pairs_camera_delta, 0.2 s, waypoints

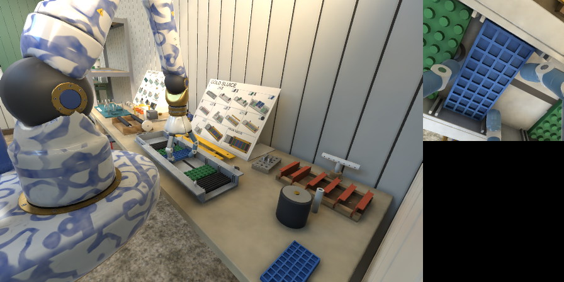R -117 48 697, -3 92 39, 63 32 -71, 71, tips 0 -48 147, 35 20 146, -35 21 146. Base. Camera 348, 4 -92 -38

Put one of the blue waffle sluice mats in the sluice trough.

position x=+0 y=-1 z=+0 grip=+6 thumb thumb_x=+0 thumb_y=-3 thumb_z=+0 index index_x=+3 index_y=+1 index_z=+0 middle middle_x=-3 middle_y=+1 middle_z=+0 | base forward=+0 left=+0 turn_left=+0.0
